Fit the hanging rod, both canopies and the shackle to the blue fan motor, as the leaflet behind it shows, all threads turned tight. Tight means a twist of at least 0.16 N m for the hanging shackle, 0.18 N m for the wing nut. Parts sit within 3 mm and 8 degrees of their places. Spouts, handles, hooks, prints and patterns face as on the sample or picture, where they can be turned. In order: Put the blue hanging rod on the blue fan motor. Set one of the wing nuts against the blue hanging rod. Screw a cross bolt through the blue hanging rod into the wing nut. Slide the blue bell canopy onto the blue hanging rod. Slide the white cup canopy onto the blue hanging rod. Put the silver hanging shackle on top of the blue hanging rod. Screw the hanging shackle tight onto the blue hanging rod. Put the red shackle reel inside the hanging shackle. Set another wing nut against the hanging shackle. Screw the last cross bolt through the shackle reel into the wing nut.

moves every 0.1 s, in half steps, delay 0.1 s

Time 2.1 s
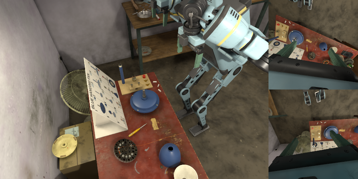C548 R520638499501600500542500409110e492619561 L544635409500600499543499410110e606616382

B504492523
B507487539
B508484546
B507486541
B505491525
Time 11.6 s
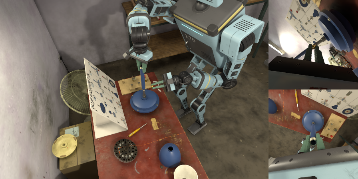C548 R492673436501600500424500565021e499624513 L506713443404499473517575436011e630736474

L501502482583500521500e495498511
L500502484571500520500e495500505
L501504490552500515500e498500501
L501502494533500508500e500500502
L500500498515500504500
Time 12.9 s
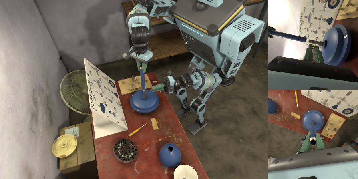C548 R492673436501600500424500565021e499624513 L506714439404499473499600500011e629736476

R502512500500496500500
R502516500
R500522500
R500534502
R500544502
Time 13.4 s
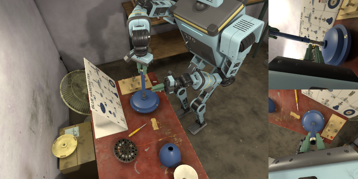C548 R493678436500600500422500563021e498625513 L506713439404499473499600500011e629736476

R500546500
R500540500
R500528500
R500514500
hold
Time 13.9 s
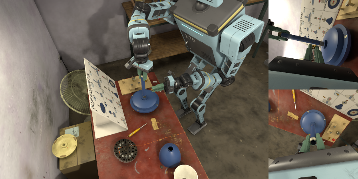C548 R492688436500600500422500563021e495630513 L506713439404499473500600500011e629736476

hold
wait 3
R500500500500500500511
hold
hold
hold
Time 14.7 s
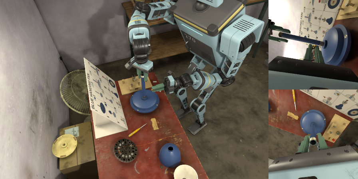C548 R493688436500600500422500563032e495630513 L506713439404499473499600500011e629736476

R501498502
R505494505
R509484513
R513476520
R515476529495496503500
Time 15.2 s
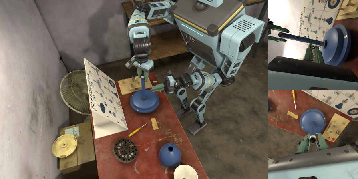C548 R494686438500600500422500563032e494628516 L506714439404499473499600500011e629736476

R511484538486492507500
R501498546476486512500
R491516551467480516500
R486528554460474519500
R484536556458470520500
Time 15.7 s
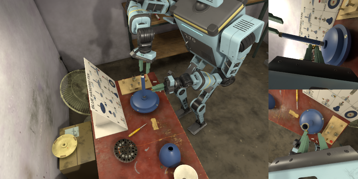C548 R495685448492598483417502555032e485623533 L506713439404499473499600500011e629736476

R484542556455470521500
R484546554453470521500
R485552552454472519500
R484560545455474515500
R484570539455476513500e487608608 Le500500500
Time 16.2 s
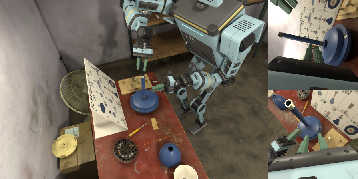C548 R490696462484579441405503530032e474633565 L506713439404499473499600500011e629736476

R483576535456480509500e500620603
R483574533459482508500e515622593
R487558526467486506500
R491542518476490504500e527588556
R493534513481492503500e533592550
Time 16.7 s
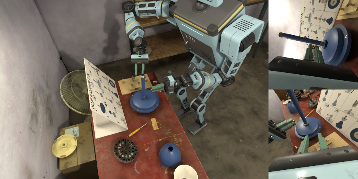C548 R486715472491551415401502512032e475662590 L506713439404499473499600500011e629735476

R490534514483494504500e536584544
R490530514484494504500e532566535
R496518509e524542521
R497510503496500501500e510518509
R500500500498500500500e503504503
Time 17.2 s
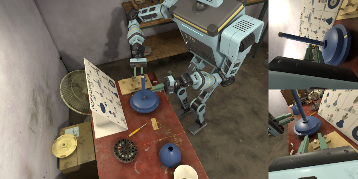C548 R484723476495539408400500506032e483680600 L506714439404499473500600500011e629736476

hold
hold
hold
R499508496
R500516492
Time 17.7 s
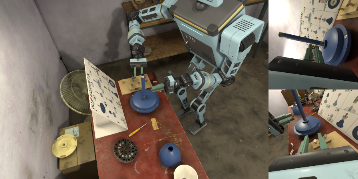C548 R484723476495538408400501506032e484681601 L506713439404499473499600500011e629735476

R499526487
R500532484e510536486
R500532484e510536486
R501526488e509530488
R500516492
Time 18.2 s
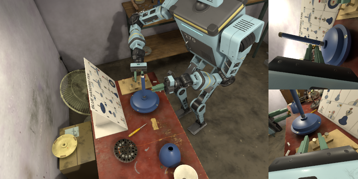C548 R484731472495538408400501506032e485689597 L506714439404499473500600500011e629736476

R499510496
R499506498
hold
hold
hold
R500500500500500500468
